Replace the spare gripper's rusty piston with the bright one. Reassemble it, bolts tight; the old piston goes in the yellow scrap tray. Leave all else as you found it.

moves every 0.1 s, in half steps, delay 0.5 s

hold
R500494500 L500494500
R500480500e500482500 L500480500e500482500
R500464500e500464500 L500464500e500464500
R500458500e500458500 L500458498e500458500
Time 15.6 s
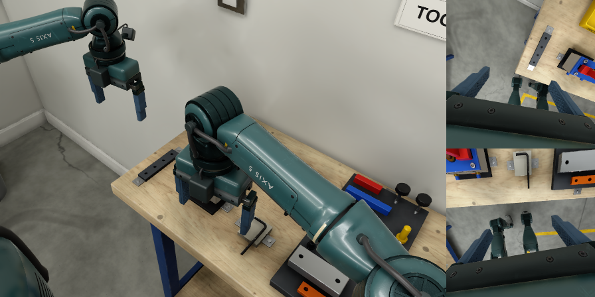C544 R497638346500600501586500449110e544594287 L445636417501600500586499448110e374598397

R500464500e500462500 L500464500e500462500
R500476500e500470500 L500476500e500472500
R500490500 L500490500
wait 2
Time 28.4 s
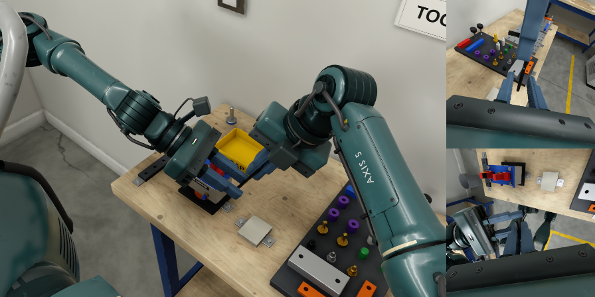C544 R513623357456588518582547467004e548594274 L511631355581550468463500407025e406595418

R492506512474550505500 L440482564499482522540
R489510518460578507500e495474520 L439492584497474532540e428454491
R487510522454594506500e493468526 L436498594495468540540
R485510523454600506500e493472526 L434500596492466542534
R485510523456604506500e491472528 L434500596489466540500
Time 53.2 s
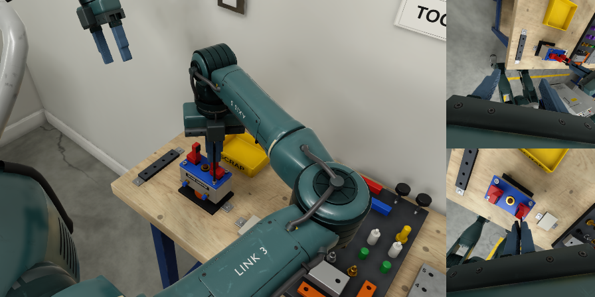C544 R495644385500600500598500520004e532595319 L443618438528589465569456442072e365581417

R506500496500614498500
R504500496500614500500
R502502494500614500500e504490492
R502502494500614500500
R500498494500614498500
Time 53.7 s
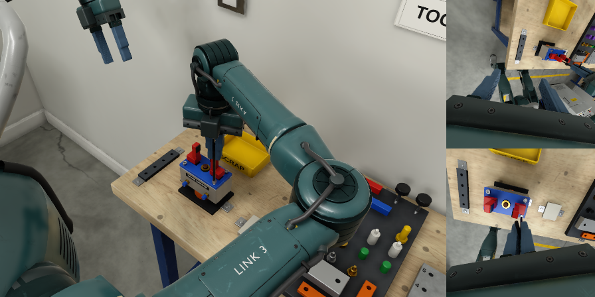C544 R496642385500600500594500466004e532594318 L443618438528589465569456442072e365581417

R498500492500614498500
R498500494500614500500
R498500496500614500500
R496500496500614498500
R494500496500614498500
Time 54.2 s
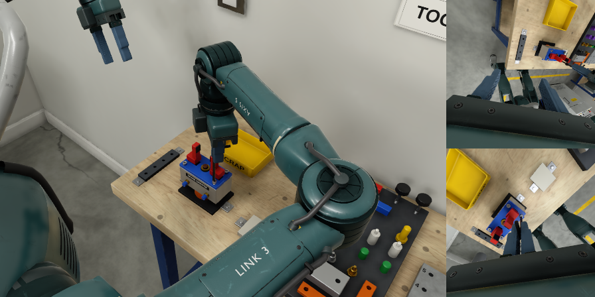C544 R498642384500600500514500401004e533592317 L443618438528589465569456442072e365581417

R494500498500614500500
R494500500500614500500
R494500500500614500500
R492500502500614498500
R494500504500614498500
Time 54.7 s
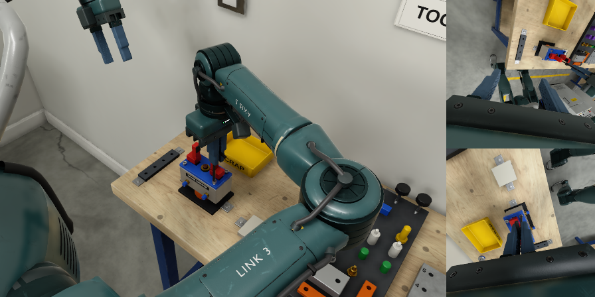C544 R497642382500600500418500442004e533590316 L443618438528589465569456442072e365581417

R496500504500614500500e494484504
R498500506500614500500
R498500506500614500500
R498500506500614500500
R500500506500606500500
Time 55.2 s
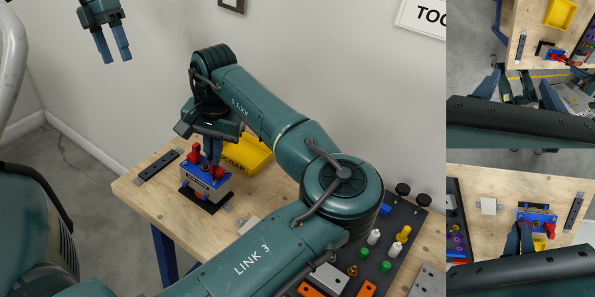C544 R495642382500600500407500536004e533588316 L443618438528589465569456442072e365581417

R500506504500566500500
R500512502
R500510500
R500506500500500500500
hold
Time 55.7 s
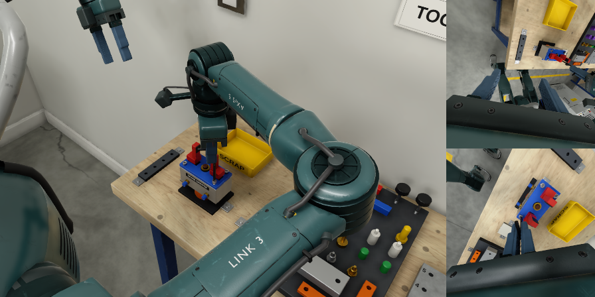C544 R494642384500600500499500600004e531585317 L443618438528589465569456442072e365581417

hold
R500502498500450500500
R500502494500402500500
R502502494500386500500
R502502494500384502500
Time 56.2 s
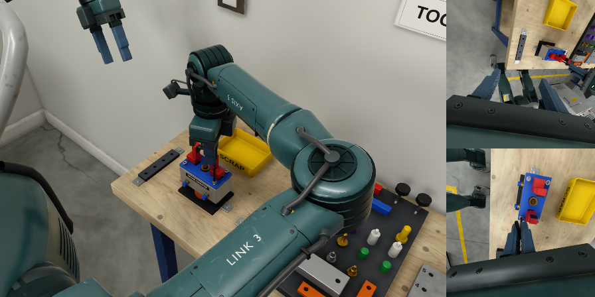C544 R494644384500600500528500596004e531585317 L443618438528589465569456442072e365581417

R504502496500384502500
R504502496500382500500
R506502498502382500500e506508494
R506502498502384502500
R506502500500384502500
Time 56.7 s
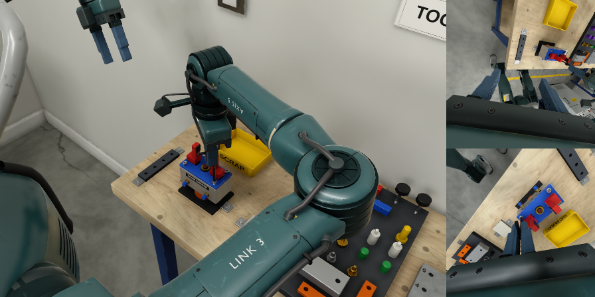C544 R494644383500600500460500592004e532586317 L443618438528589465569456442072e365581417

R506502502500384502500
R506504504500384502500
R504504504502384502500e500504502
R504504506502384502500
R502504506500382502500
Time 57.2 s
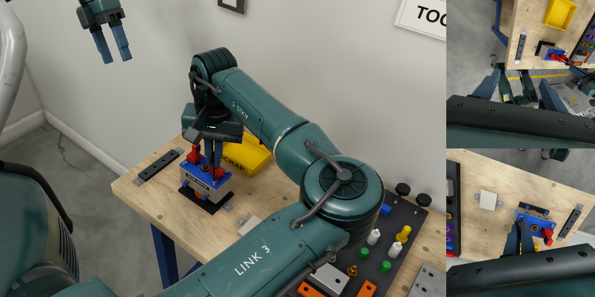C544 R496643382500600500400500506004e533589316 L443618438528589465569456442072e365581417

R500504508500382502500
R500504506500384502500
R498504506500384502500
R496504506500384502500
R496504506500384502500
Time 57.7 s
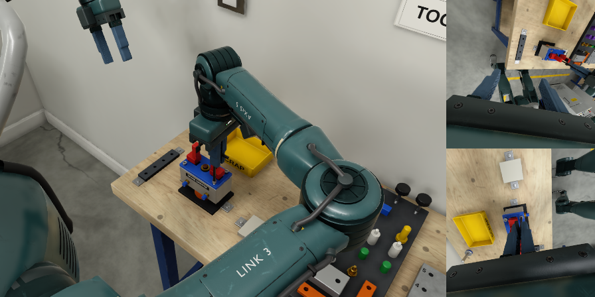C544 R497643382500600500441500420004e533591316 L443618438528589465569456442072e365581417

R494504504500384502500
R494504504498384502500
R492502502498392500500
R496494502500440500500
R500486500500498500500e500484496
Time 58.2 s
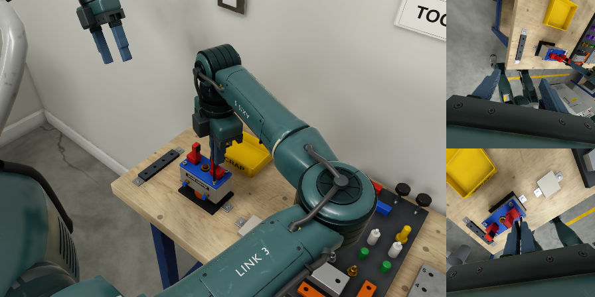C544 R497643384500600500545500411004e533593317 L443618438528589465569456442072e365581417

R502482498500554500500e500480496
R504486496500594500500
R502488496500610500500
R498488496500614500500
R490490498500614500500
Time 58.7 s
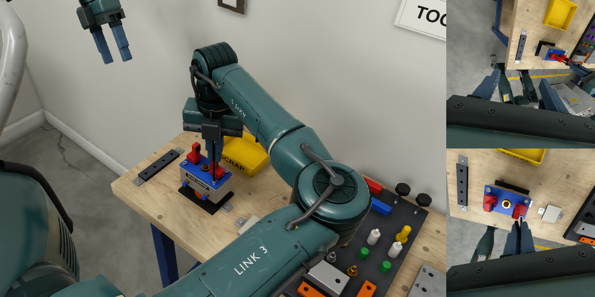C544 R496643385500600500598500482004e532595318 L443618438528589465569456442072e365581417

R484492499500612500500
R478494501500612498500
R476498505500614498500
R472500509500614500500
R470500511500614500500
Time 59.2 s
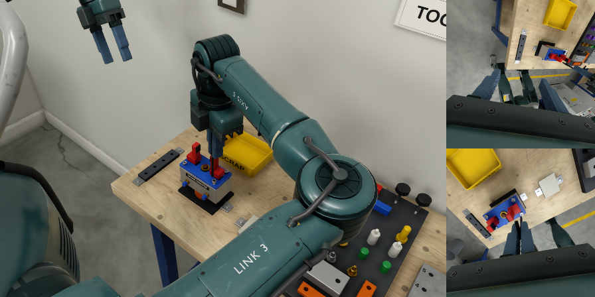C544 R496639384500600500545500411004e532591317 L443618438528589465569456442072e365581417

R469500515500614500500
R469500519500614500500
R471500521500614500500
R473500523500614498500
R475500525500614498500
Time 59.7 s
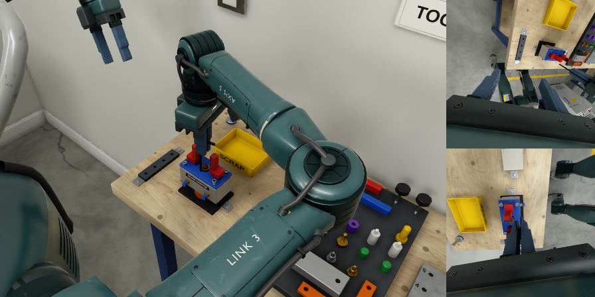C544 R489638386500600500442500418004e529588320 L443618438528589465569456442072e365581417

R479500525500614498500e473482517
R483502523502614500500
R487504522502612500500
R491504518500612500500
R495504516500614500500
